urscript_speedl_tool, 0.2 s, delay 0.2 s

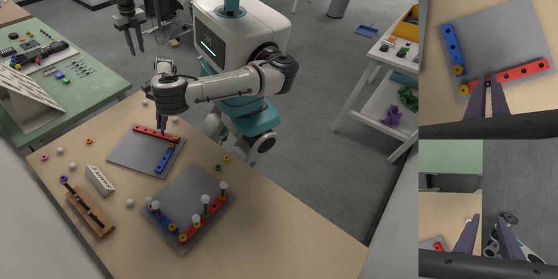R -333 577 1008, 0 100 0, 75 0 66, 35. L -200 724 663, -15 95 -27, -87 0 49, 10. Base. Camera 804, 0 77 63, 100 0 0

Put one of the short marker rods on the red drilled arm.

speedl(in_tool([0.000, 0.000, 0.000, 0.00, 0.00, 0.00]), a=5) # right
rq_move(185) # right
speedl(in_tool([-0.009, -0.003, 0.009, 0.03, -0.04, 0.01]), a=5) # left
rq_move(255) # left
set_base([0.000, 0.000, 0.00])
